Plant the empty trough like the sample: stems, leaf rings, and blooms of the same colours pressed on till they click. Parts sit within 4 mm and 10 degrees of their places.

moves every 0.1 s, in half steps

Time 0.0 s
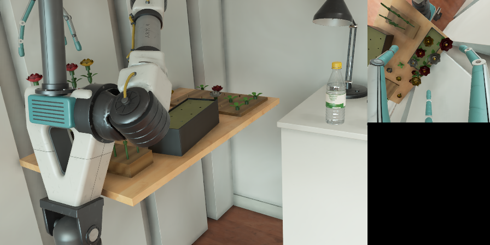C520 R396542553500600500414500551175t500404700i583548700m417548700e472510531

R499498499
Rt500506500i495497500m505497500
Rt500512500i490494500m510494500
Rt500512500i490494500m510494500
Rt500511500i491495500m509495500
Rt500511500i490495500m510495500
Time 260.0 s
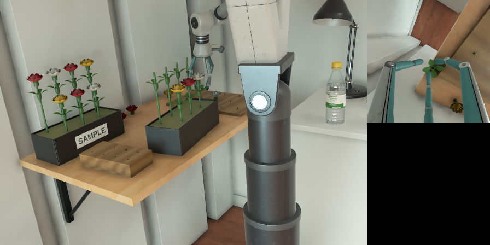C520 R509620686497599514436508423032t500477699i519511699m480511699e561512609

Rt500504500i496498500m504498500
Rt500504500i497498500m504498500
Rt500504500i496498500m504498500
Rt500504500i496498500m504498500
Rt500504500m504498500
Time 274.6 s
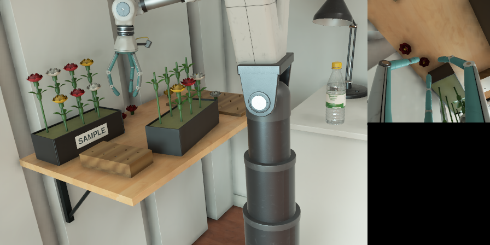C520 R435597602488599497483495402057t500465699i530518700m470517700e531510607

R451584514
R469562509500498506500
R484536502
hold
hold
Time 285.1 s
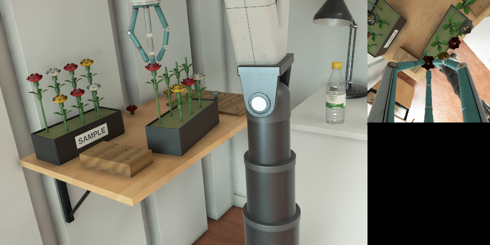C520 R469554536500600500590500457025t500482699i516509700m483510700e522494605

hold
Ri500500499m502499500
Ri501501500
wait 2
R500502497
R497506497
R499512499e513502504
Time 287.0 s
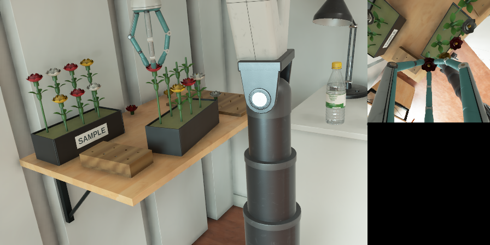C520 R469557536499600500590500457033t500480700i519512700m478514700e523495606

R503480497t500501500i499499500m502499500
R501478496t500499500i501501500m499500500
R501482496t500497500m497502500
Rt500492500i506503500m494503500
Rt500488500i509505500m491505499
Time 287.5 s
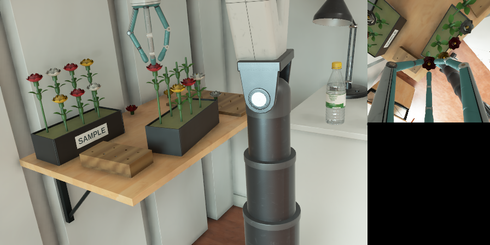C520 R469554536500600500590500457037t500477700i520513700m477514700e522493605

Rt500489500i509505500m492504499
Rm496502500
Rm499500500
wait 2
R501502496
R503508494
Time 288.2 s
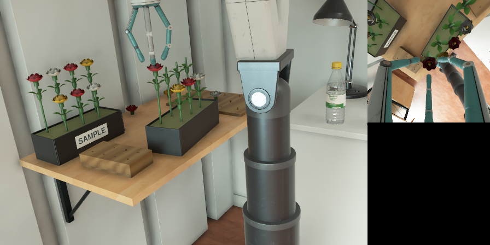C520 R469554536500600500590500457056t500466700i529517700m470518700e522493605

R507518493
R507524493
R507524493
R504518496t500503500i497498500m503498500
R500512497t500502499i498498499m502498499
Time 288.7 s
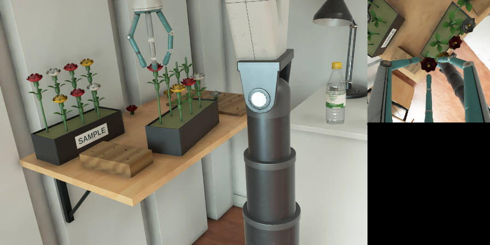C520 R470558535500600500590500457055t500466700i529517700m471517700e522495605

R497506500i497498499m502498499
R494502500t500501500m502499500
Ri498499500
R496498499t500501500i499499500
Rt500501500i500500501
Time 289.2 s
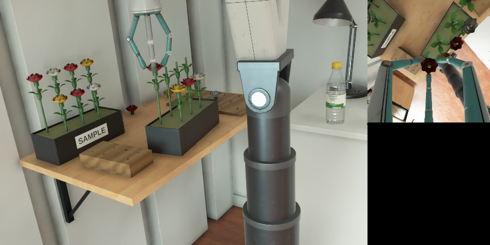C520 R469559536500600500590500457048t500469699i526515699m473515700e522496605

hold
hold
hold
hold
hold
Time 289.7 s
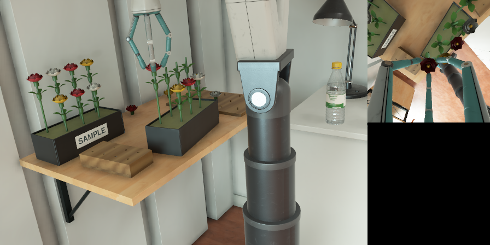C520 R469559536500600500590500457048t500470699i526515700m474515700e522496605

hold
hold
R504498496
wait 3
R503498497
hold
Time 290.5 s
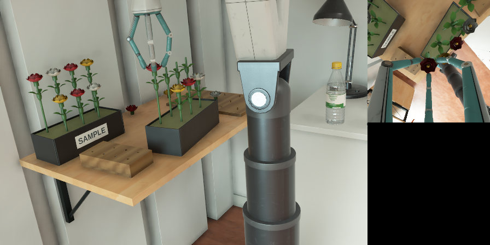C520 R470559536500600500590500457048t500470699i526515700m474515700e522496606

hold
Rt500497500i503502499m498501500
Rt500496500m496502500
Ri503502500
Rm498501500
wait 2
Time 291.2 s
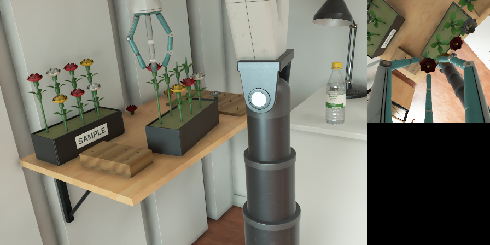C520 R470559536500600500590500457056t500466699i530517700m470517700e523496606

R501486496e507502504
R501472496e506498503
R503450500
R506434508t500499500i501500500m499500500
R519438538500498500500
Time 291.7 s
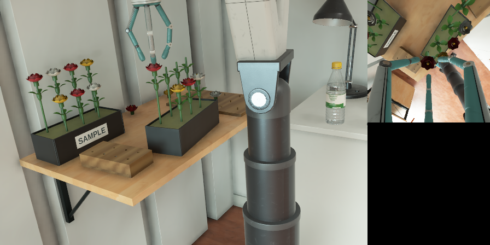C520 R470552537500600500590500457057t500465699i530517700m470517700e522494606

R535450570
R552472602500496500500
R562490620
R568508632500496500500
R568518634500496500500
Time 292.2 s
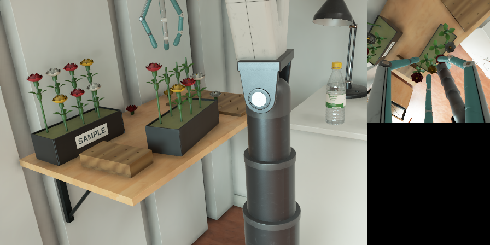C520 R480549557500600499591500459057t500465699i530517700m470517700e545493611

R565528634501496499500
R566536633503496500500
R563542630503496500500
R565546629503496500500
R565550629503496500500e623502473
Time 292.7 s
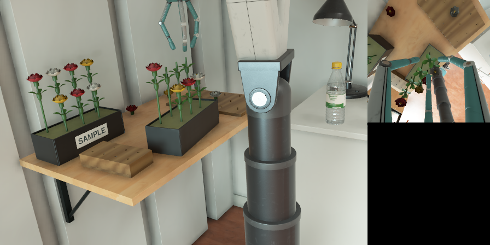C520 R493557584500600499592500462057t500465699i531517700m470517700e575493610

R563556627503496500500
R562562626500494500500
R561566625
R560572622501496501500
R559578618503496500500
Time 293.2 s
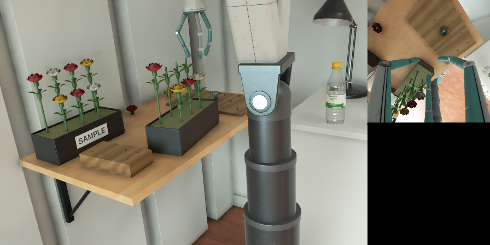C520 R504570608500600499594500465057t500465699i531517700m470517700e592492604

R556586612503496500500
R553594606503496500500
R550606598503496500500
R546614588501496501500
R538618570501496501500
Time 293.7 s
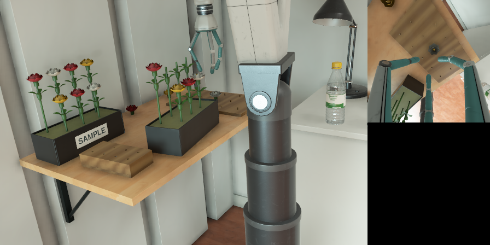C520 R514590628500600499595500467057t500465699i531517700m470517700e596492603

R528616552501496501500
R518596531
R510572515503498500500
R504540504
hold
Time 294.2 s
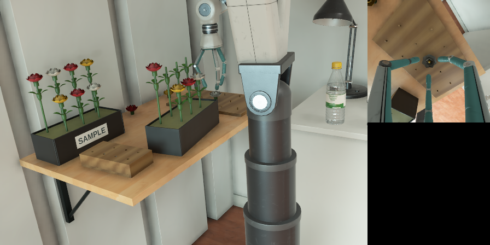C520 R517606634500600499595500469057t500465699i531517700m470517700e593495604

hold
hold
R500498497
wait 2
R501506496
R503516497
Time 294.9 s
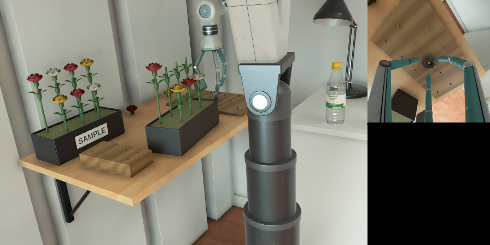C520 R517607634500600500595500469057t500465699i531517700m470517700e592495604

R503532497
R503540497
R501540496
R501532496t500502500i497499500m503499500
R501524496t500508500i492496500m507496500
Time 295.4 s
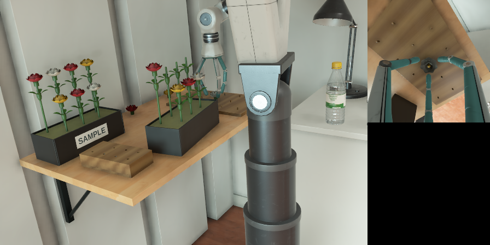C520 R517614634500600500595500469055t500466699i529517700m471517700e590497605

R500520497t500502500i498499500m501500500
R501516496t500501500i498499500m502499500
R500514497t500502500i498499500m502499500
Rt500504500i495497500m504497500
Rt500504500i495497500m504497500
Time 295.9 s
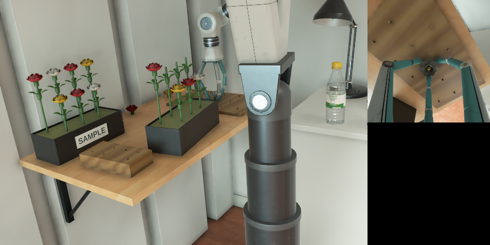C520 R517618634500600500595500469041t500472699i523513700m476513699e589499605

Rt500504500m504498500
Rt500501500i498499499m502499499
Rt500501500i498499500m502499500
Ri499499500
Rt500501500i499499500
Rt500501500i501500500
Ri499499500m502499500
R501486496t500501500i501501500m500501500
R501470496m500501500
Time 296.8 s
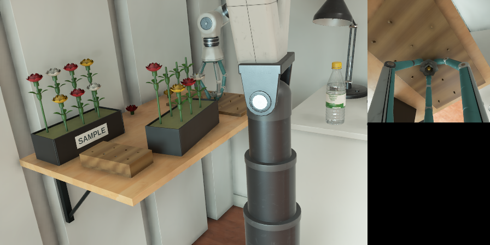C520 R517617634500600500595500469033t500476699i520511699m481512699e589499605

R500442494
R498416490500498500500
R492392476500496500500
R485376458500494500500
R476372435500494500500
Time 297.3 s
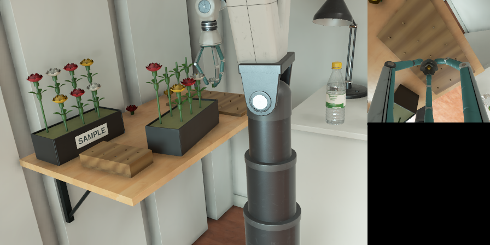C520 R516600631500600500596500471034t500476699i520512699m480512699e594494603

R470374419500494500500
R466380406500494500500
R463388398500494500500
R460394392499494499500
R458400388499494499500
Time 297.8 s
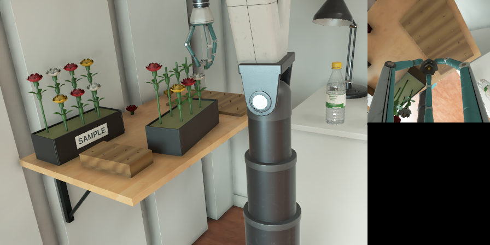C520 R509578613499600501597501475034t500476699i520512699m480512699e597491602

R455406382499494499500
R454410378499494499500
R454416375500494500500
R452420374500494500500
R452426371500494500500e421514527
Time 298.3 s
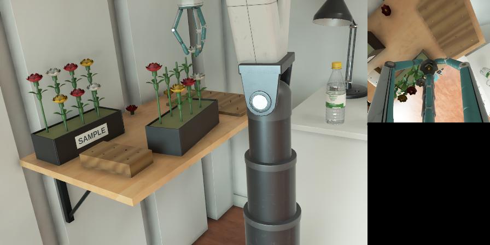C520 R499561590499600501598501479034t500476699i520512699m480512699e588494606

R452430368499494499500e404510527
R449436365499494499500
R449444362499494499500
R448454361500494500500
R449468360500494500500
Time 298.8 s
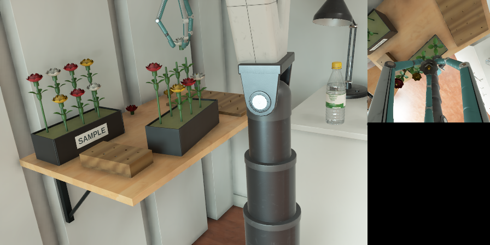C520 R489550564500600500598500483034t500476699i520512699m480512699e563496611

R452492371499494501500
R459516386499494501500
R471532420
R485536452
R495528476
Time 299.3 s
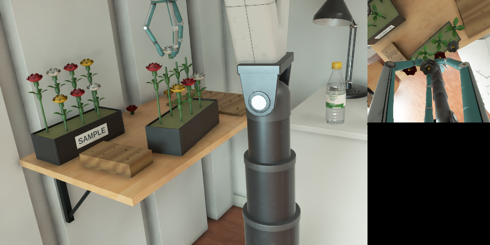C520 R482554547499600500599501485034t500476699i520512699m480512699e541500610

hold
hold
hold
hold
R497498500
R492500503
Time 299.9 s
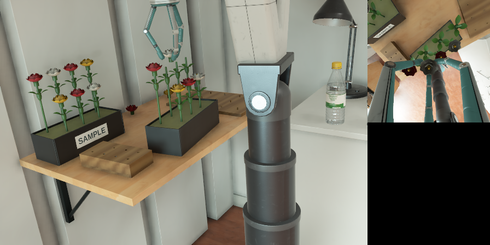C520 R482556547499600500599501486034t500476699i520512699m480512699e541501610

R486502509
R480506512
R479508513499500499500
R480510512
R486510509
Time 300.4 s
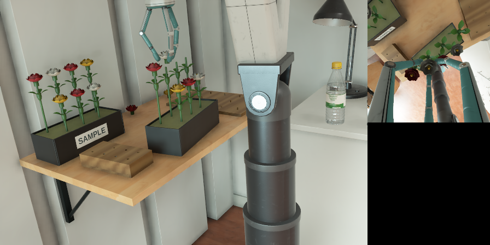C520 R478557549500600499599500486034t500476699i520512699m480512699e540502610

R490510504
R494512500
R499514499
R500514497
R500512497
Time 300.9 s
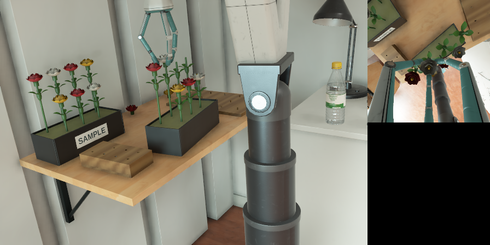C520 R477560550500600499599500486034t500476699i520512699m480512699e540503610

hold
hold
hold
hold
R503502497
R503504497
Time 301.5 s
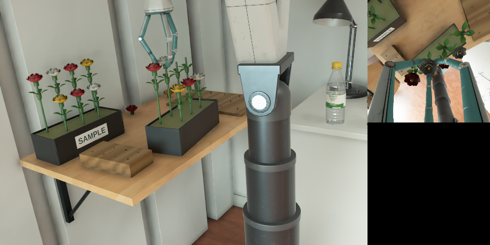C520 R477561550500600499599500486034t500476699i520512699m480512699e541503610

R503506497
R503508497t500497500i503502500m496501500
Rt500491500i508504500m492504500
Rt500491500i508504500m492504500
Ri505503500
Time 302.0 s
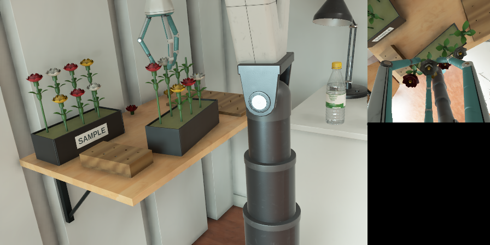C520 R477563550500600499599500486052t500467699i528516700m473516700e541504610

hold
hold
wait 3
R500492497
R501488496
R501482496503500500500
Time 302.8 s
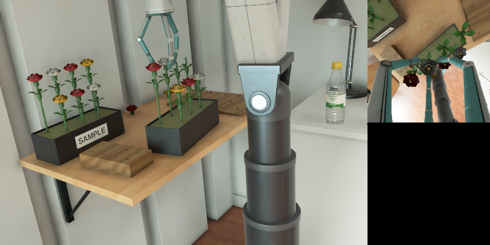C520 R477562550500600499599500486053t500467699i529517700m472516700e541504610

R501476496
R501468496e503482503
R501462499t500502500i498499500m503499500
R501462499t500508500i493496500m507496500
R503470497t500511500i490494500m510494500
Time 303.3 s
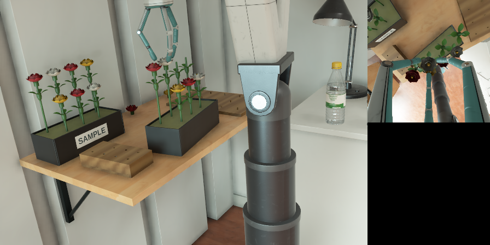C520 R477556550500600500599500486043t500472699i524514700m476514700e540501610

R501478496t500511500i490494500m510494500
Rt500501500i498499500m502499500
Rt500501500i498499500m502499500
Rt500504500i497498500m502499500
Rt500502500i497498500
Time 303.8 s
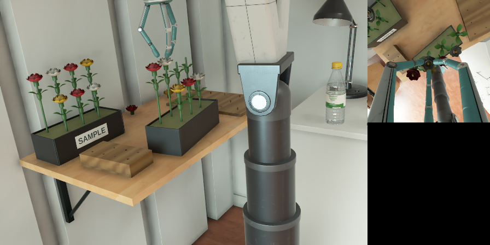C520 R477554550500600500599500486026t500480699i516509700m483510700e539500610

Rt500501500
hold
Rt500502500i498499500m501499500
Ri499500500
Rt500501500i498499500m502499500
Rt500501500i501500500m500501500
Rm499500500
Ri501500500m499500500
R500502497
R500506497
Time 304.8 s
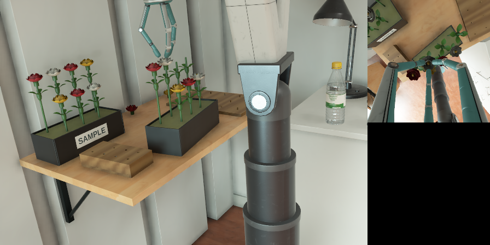C520 R477554550500600500599500486022t500482699i515508700m485508700e539500610

R500514497
R501518496
R501520496
R501524496
R500526497i498500500m501500500
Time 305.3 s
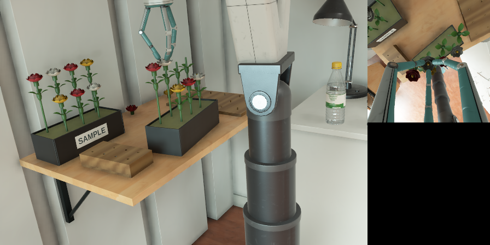C520 R477556550499600500599501486024t500482699i516509699m484509699e540501610

R500528497
R501526499
hold
R503518500
R503512500
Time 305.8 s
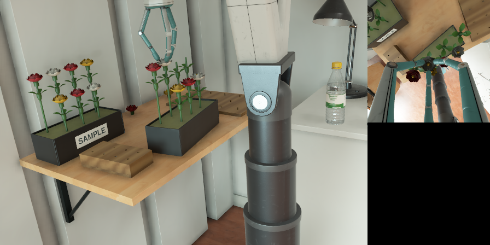C520 R477557550498600500599502486028t500481699i518511700m481510700e540501610

R503502500
R504492498
R503486497t500498501i499500500m501500500
R501482496t500490501i507504500m493504500
R501484496t500485500i512507500m488507500
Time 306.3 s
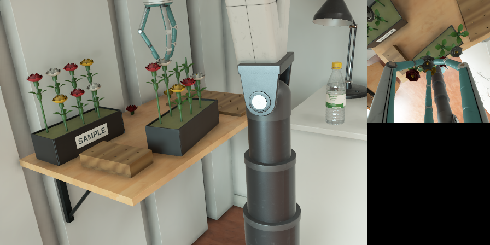C520 R477555550500600500599500486037t500475700i521512700m479512700e540501610

Rt500488500i511506500
Rm494504500
hold
hold
hold
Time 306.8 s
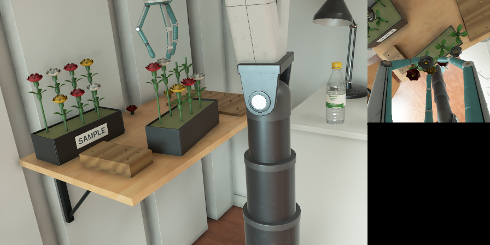C520 R477554550500600500599500486055t500466700i529517700m470517700e539500610

hold
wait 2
R497502494
R496506493
R491516492
R490522493
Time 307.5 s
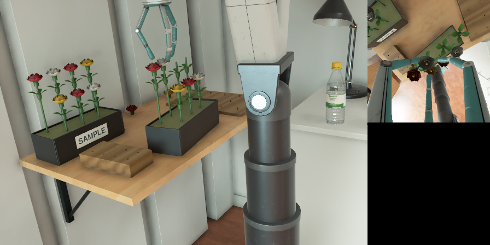C520 R476556550500600500599500486055t500466700i529517700m470517700e539501610

R491524495
R494520494t500503500i497498500m503498500
R498512496t500502499i497498499m502498499
R504506496m502498499
R508500500t500501500i498499500m502499500
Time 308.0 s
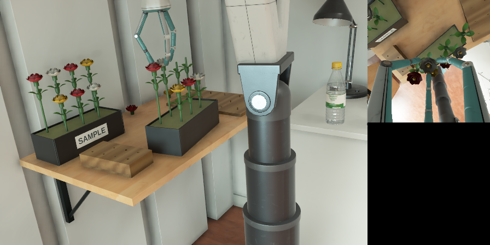C520 R475559550500600500599500486049t500468699i526515699m473515699e538503609

R511498500i499499500
R511498500t500501500i499499500
R510498498t500501500i501500500
Ri501501500
hold
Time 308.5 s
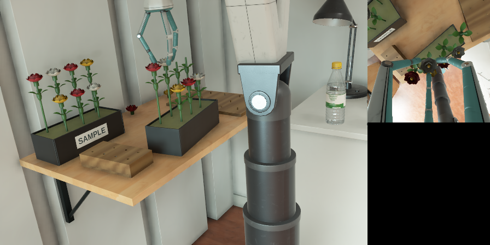C520 R477559550500600500599500486047t500470699i526515699m474515699e540502610

R503498497m499500500
hold
hold
Rt500496500i504502500m497502500
Rm497502500
hold
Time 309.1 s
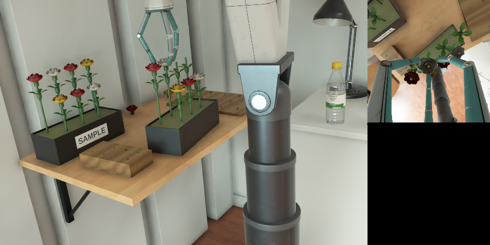C520 R477559550500600500599500486055t500466699i530517699m471517699e540502610

hold
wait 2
R501484496
R500470497
R500442500500506500500
R496424504501512501500t500499500m499501500
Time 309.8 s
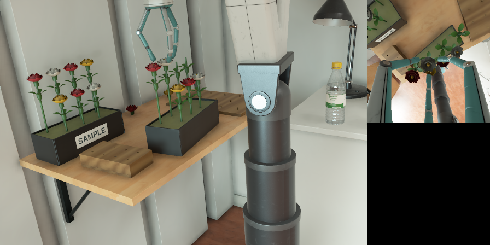C520 R477556550500600500599500485056t500466699i530517699m471517699e540501610

R485426524500520503500
R473446549502528504500
R456486577503538506500e535484506
R444524599504544507500e541500506
R439556610503550508500
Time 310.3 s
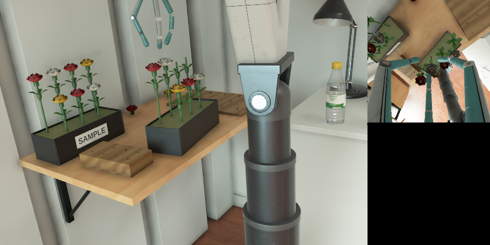C520 R471548561497600501594503466057t500465699i530517699m470518699e542497610

R437576612503552508500
R440588612502552510500
R441594607503552511500
R443598606503552511500
R444600602502554513500
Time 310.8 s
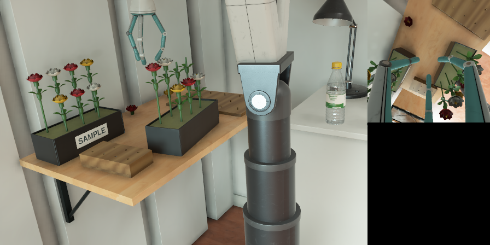C520 R459565583492600504577508436057t500465699i530517699m470518699e547503611

R445604600502552513500
R444604599502552513500
R445606597502552513500
R445606597499552513500
R447608596499552513500
